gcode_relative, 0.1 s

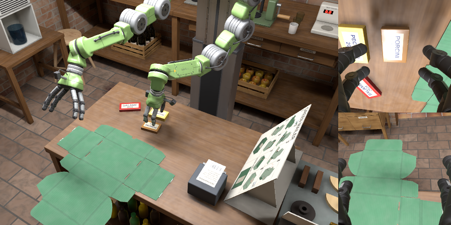R 850 -172 287, 73 18 -66, 14 -98 -11, 126, tips 18 -74 147, 18 74 147, -18 74 147, -18 -74 147. L 511 -2 96, -2 -15 -99, 98 19 -5, 75, tips 19 46 146, 18 -45 147, -18 -45 147, -18 45 147. Base. Camera 1350 647 1071, -61 -41 -67, -55 83 -1

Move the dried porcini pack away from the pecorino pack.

T1 G91 G1 X-0.3 Y0.6 Z0.3
T2 G91 G1 X1.1 Y-3.2 Z-8.9 A0.3 B0.8 C0.0 S75.0
